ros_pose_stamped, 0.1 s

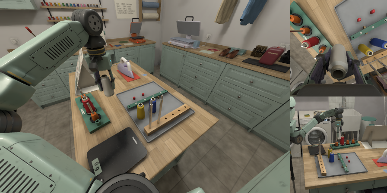R 673 -26 1092, 1 -1 -100, -34 -94 0, 43. Base. Head -24 40. Camera 234 -34 1355, 70 -31 -64, -40 -91 0
pose: {position: {x: 0.6732, y: -0.0258, z: 1.0916}, orientation: {x: 0.985, y: -0.174, z: 0.004, w: 0.003}}
gripper: {position: 0.0430}
base: {forward: 0.0000, left: 0.0000, turn_left: 0.000}
head: {pan: -0.416, tilt: 0.697}

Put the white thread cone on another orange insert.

pose: {position: {x: 0.6670, y: 0.0392, z: 1.1016}, orientation: {x: 0.985, y: -0.175, z: 0.002, w: 0.000}}
gripper: {position: 0.0340}
base: {forward: 0.0000, left: 0.0001, turn_left: 0.000}
head: {pan: -0.414, tilt: 0.696}
